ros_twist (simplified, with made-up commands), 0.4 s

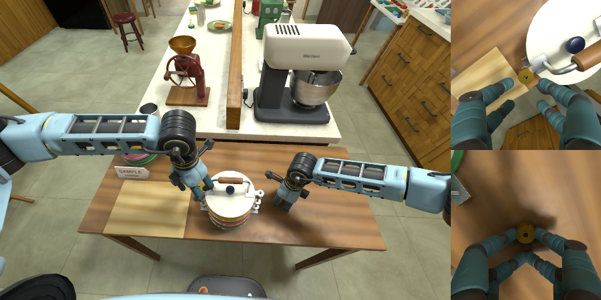R 417 -186 16, 0 0 -100, 88 -48 0, 19, tips 19 -18 130, 19 17 131, -19 5 126, -19 -5 126. L 361 107 197, 0 0 -100, -55 -83 0, 33, tips 19 25 131, 19 -25 131, -19 -25 131, -19 25 131. Base. Head 4 53. Camera 128 4 683, 60 4 -80, 6 -100 0

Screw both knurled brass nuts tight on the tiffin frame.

right_twist: {linear: {x: 0.000, y: 0.001, z: 0.007}, angular: {x: 0.00, y: 0.00, z: 0.00}}
right_gripper: {position: 0.004}
right_thumb: {thumb_x: 0.000, thumb_y: -0.008, thumb_z: 0.008}
right_index: {index_x: 0.000, index_y: 0.012, index_z: 0.015}
right_middle: {middle_x: 0.000, middle_y: 0.016, middle_z: 0.020}
right_ring: {ring_x: 0.000, ring_y: -0.016, ring_z: 0.021}
left_twist: {linear: {x: 0.000, y: 0.000, z: 0.000}, angular: {x: 0.00, y: 0.00, z: 0.00}}
left_gripper: {position: 0.034}
left_thumb: {thumb_x: 0.000, thumb_y: 0.000, thumb_z: 0.000}
left_index: {index_x: 0.000, index_y: 0.000, index_z: 0.000}
left_middle: {middle_x: 0.000, middle_y: 0.000, middle_z: 0.000}
left_ring: {ring_x: 0.000, ring_y: 0.000, ring_z: 0.000}
cmd_vel: {linear: {x: 0.000, y: 0.000}, angular: {z: 0.000}}
head: {pan: 0.00, tilt: 0.00}
